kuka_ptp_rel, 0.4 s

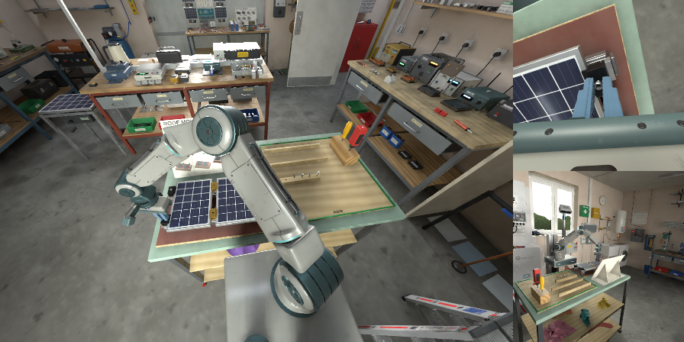R joints -27 47 42 96 -37 53 -81, 362 450 102, -2 -1 -100, 26 97 -1, 10. Torso joints 609. Base. Camera 0 137 736, 64 -11 -76, -17 -99 0

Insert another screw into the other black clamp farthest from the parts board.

PTP_REL {A1 -0.04, A2 0.06, A3 -0.07, A4 -0.08, A5 -0.07, A6 0.01, A7 0.01}
GRIP(22.5)
